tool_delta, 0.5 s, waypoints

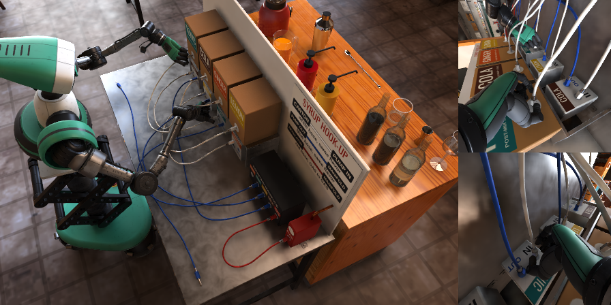R -80 1335 1081, 83 55 8, -36 41 84, 16, tips 17 26 107, 17 69 108, 6 45 69, -10 42 61, -22 40 54. L -203 1208 1352, 71 61 35, -38 -10 92, 15, tips 17 -26 107, 18 -68 108, 6 -44 68, -10 -41 61, -22 -40 55. Base. Camera 2192, 0 83 56, 100 0 0

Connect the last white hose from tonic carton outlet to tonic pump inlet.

R504500494504490493500t500500500i500499500m500500504r500499504l500499504 L504500494493489506501t500499500i499500500m500501506r500502505l501501503 B500500500
